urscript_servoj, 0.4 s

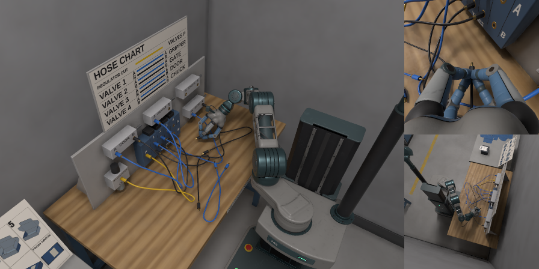R joints 113 32 60 68 -72 47 79, -176 -564 69, 61 -36 -70, -79 -35 -51, 6, tips 0 -10 153, 7 0 153, 0 15 155, -14 0 156. Torso joints 580. Base. Camera 788 41 1146, -62 -39 -69, -54 84 1
servoj([1.9755, 0.5556, 1.0509, 1.1889, -1.2621, 0.8274, 1.3771])
rq_move(245)
set_thumb([0.000, -0.010, 0.153])
set_index([0.007, 0.000, 0.153])
set_middle([0.000, 0.015, 0.155])
set_ring([-0.014, 0.000, 0.156])
set_torso([0.580])
set_base([0.000, 0.000, 0.0000])

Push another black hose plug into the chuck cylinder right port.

servoj([2.0136, 0.5280, 1.0712, 1.1708, -1.3210, 0.8040, 1.4086])
rq_move(255)
set_thumb([0.000, 0.006, 0.142])
set_index([-0.019, 0.000, 0.133])
set_middle([0.000, -0.017, 0.133])
set_ring([0.019, 0.000, 0.132])
set_base([0.000, 0.000, 0.0002])
